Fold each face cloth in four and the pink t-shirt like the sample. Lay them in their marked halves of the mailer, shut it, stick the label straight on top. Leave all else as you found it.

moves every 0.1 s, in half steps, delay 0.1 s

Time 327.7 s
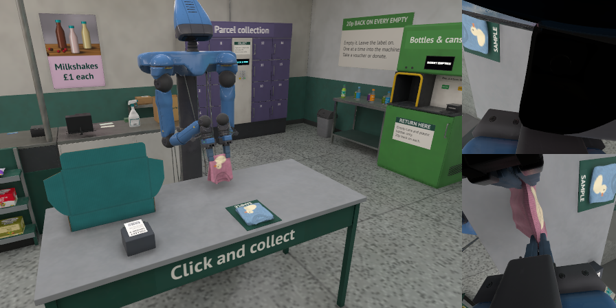C520 R467667667515595473544469415007e397651717 L491667680512595472456531584008e490651766

R497448501e504458497 L500448500e500458496
R500450500e504458497 L500448500e500458496
R500458500e500458500 L500456500e500458500
R500462500e497460501 L500462500e501458503
R500470500e494460504 L500470500e501460507
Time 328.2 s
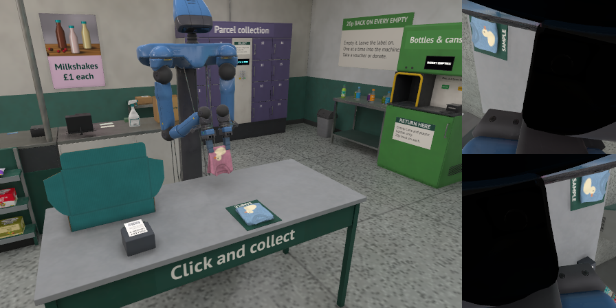C520 R467654667515595473544469415007e398639716 L491654680512595472456531584008e490639765

R499484502e493472505 L500484500e501472507
hold
hold
R501498498
R501498498 L500498500
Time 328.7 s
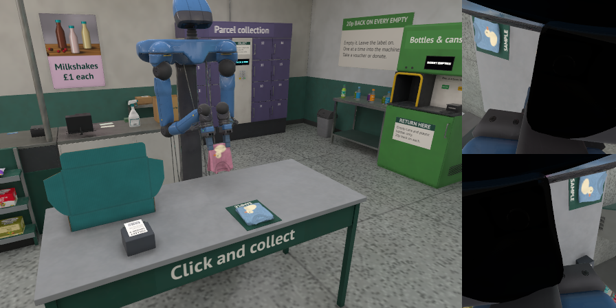C520 R467651668515595473544469415007e397634717 L491651680512595472456531584008e490634766

hold
hold
hold
hold
hold
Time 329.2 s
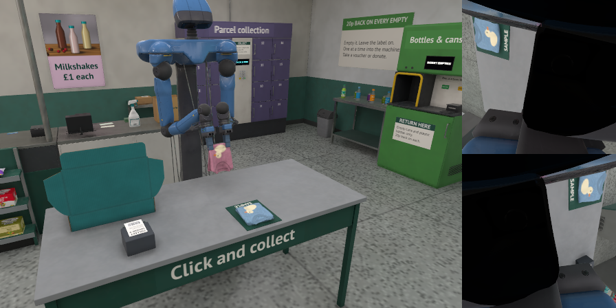C520 R467651668515595473544469415007e397634717 L491651680512595472456531584008e490634766

B500498500
B500494500
B499489500
B499485500
B499481500
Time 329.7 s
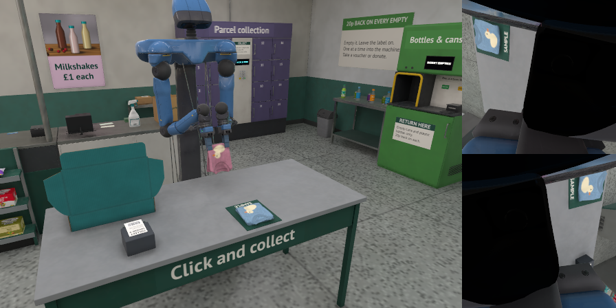C520 R465651666515595473544469415007e394634716 L489651679512595472455531584008e488634765

B500477500
B499473500
B499470500
B499466500
B499463500
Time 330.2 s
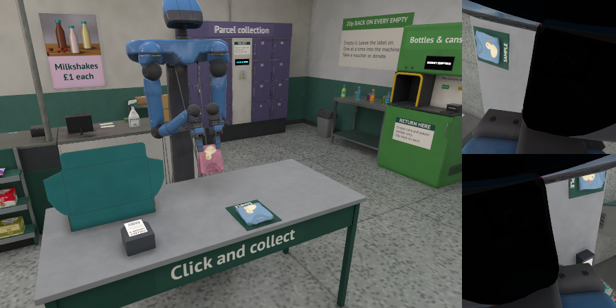C520 R451651660515595473544469415007e382634710 L475651673512595472456531584008e476634760

B498459500
B498456500
B498453500
B498451500
B498449500
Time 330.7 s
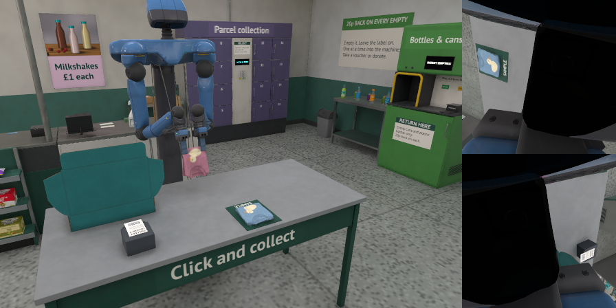C520 R427651649515595473544469415007e356634698 L451651661512595472456531584008e450634747

B498447500
B498445500
B498443500
B498442500
B498441500
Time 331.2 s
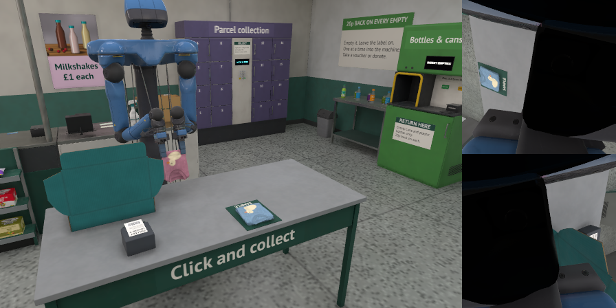C520 R399651635515595473544469415007e328634685 L423651648512595472456531584008e422634734

B497441500
B497441500
B498441500
B498441500
B498442500
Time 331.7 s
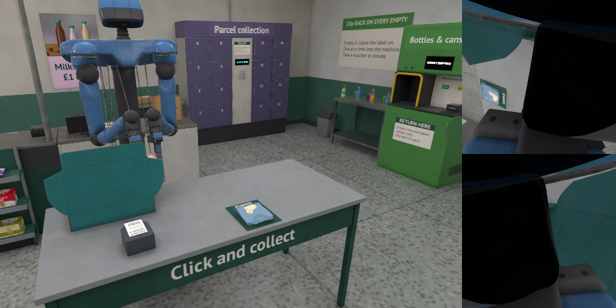C520 R369651621515595473544469415007e298634671 L393651634512595472456531584008e392634720

B498443500
B498445500
B498446500
B498448500
B498450501
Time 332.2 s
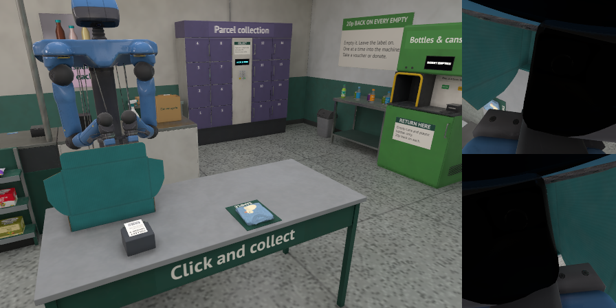C520 R341651608515595474544469415007e270634658 L365651621512595472456531584008e364634707

B498453501
B498456500
B499459499
B499462500
B499466500
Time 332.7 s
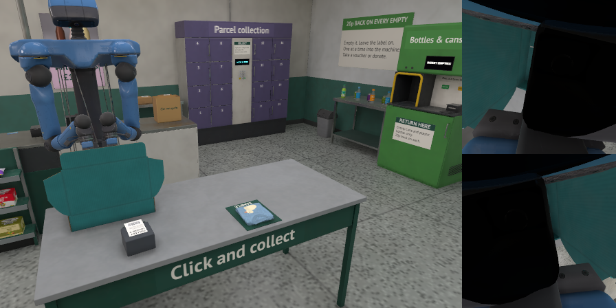C520 R319651598516595474544469415007e249634647 L343651610512595472456531584008e342634697

B498469500
B499473500
B499477500
B499481500
B499485500
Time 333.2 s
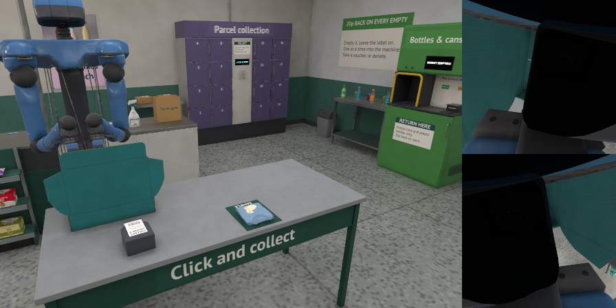C520 R306651592516595474544469415007e236634641 L330651604512595472456531584008e329634691

B500489500
B500494500
hold
hold
hold
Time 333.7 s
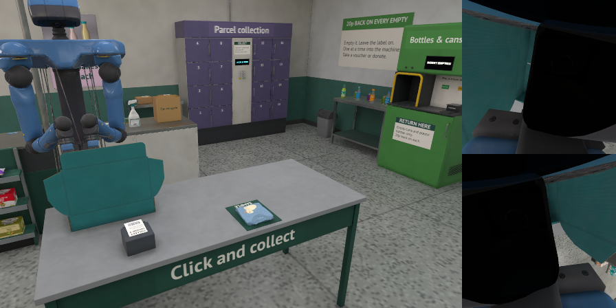C520 R303651591515595474544469415007e233634640 L327651603512595472456531584008e327634689

hold
hold
hold
R501512489495500497500 L503512490495500497500
R507526481489500495500 L507526481490502493500
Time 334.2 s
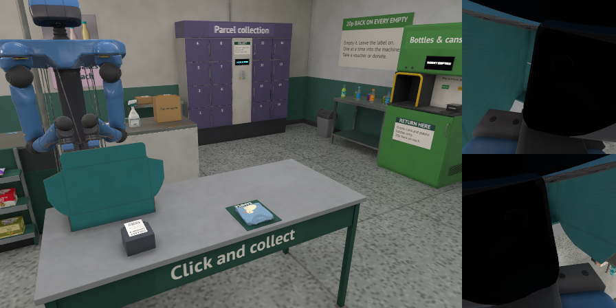C520 R304652590516595472544468416007e232634641 L328652602513595470456532584008e327634690

R513536475486500493500 L513536475487502491500
R516540470482500491500 L516540470482500491500
R516540465483500489500 L517540466482500491500
R515540467483500489500 L516538465482500491500
R516536465482502491500 L516534465482500491500
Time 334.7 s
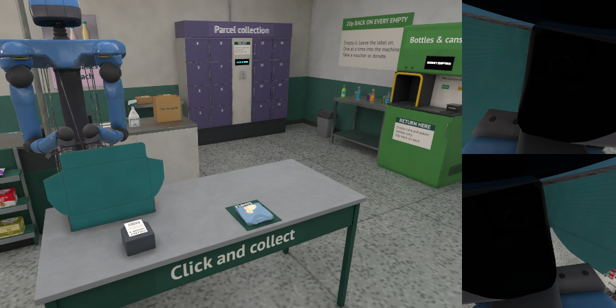C520 R308663581524588459540452422007e227633644 L332663594521588457460548578008e327633695

R516530465484502492500 L516532465484500492500
R516526465484500492500 L518528464484500492500
R517526466484500492500 L518524464483500494500
R518522464486500493500 L517522466483500494500
R518518464486500493500 L517520466486500493500
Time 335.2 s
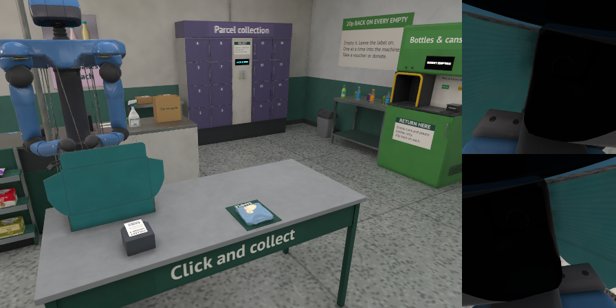C520 R312670573529580447536440429007e226633644 L336670585526580446463560571008e327633696

R516518465486500493500 L518516464486500493500
R517516466486500493500 L517514466486500493500
R515510472489500495500 L514510473489498495500
R510504480493500496500 L510506480493500496500
R505502491
